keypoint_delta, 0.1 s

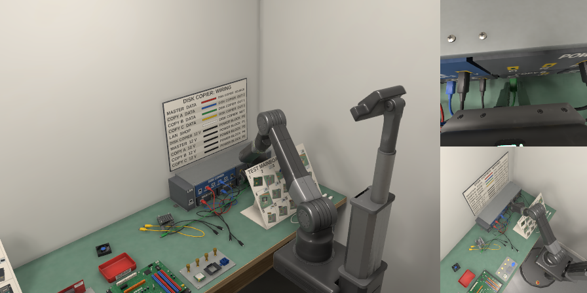R 89 1147 1870, -31 86 40, 76 -2 64, 15. Base. Camera 1189, -2 44 90, 100 4 0

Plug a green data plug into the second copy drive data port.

R504503496509497513486498494 B501500501
